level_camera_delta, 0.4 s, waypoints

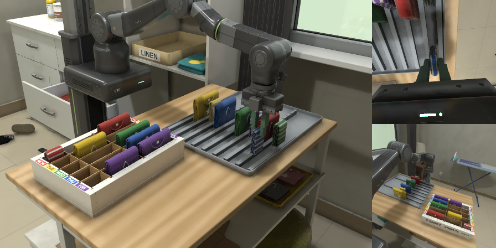R 219 524 993, 0 100 0, 75 0 -66, 18. Base. Camera 638, 0 45 89, 100 -1 0

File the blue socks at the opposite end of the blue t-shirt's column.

R465421488500500500498 B500500500
